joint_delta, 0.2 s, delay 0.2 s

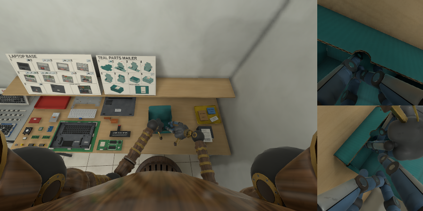R joints -8 -27 6 106 46 -53 -29, 440 -102 127, 46 56 -69, 82 3 57, 0, tips 0 28 159, 32 5 190, -1 33 189, -24 3 188. L joints -9 -9 -19 87 -6 -58 7, 492 5 29, 33 -13 -93, -86 35 -36, 0, tips 0 -27 161, 30 -6 190, -1 -35 190, -28 -4 189. Torso joints 661. Base. Head 0 60. Camera 96 0 1109, 50 0 -87, 0 -100 0

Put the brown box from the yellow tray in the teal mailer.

R489503519509491472482500t500501500i500500500m500497500r492500501 L500507499479505506503500t500500499i516502502m500502499r485508500 T499 B500500500 E499500
